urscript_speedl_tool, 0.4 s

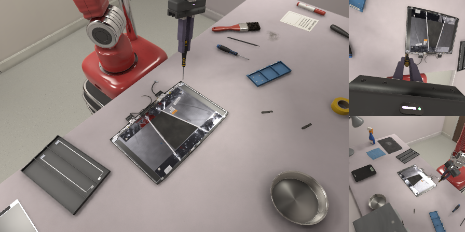R 0 572 703, -10 96 -28, -74 -26 -63, 17. Camera 720, -5 82 58, 100 6 0

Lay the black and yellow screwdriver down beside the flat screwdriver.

speedl(in_tool([0.047, -0.022, -0.030, 0.09, -0.28, 1.28]), a=5)
rq_move(222)
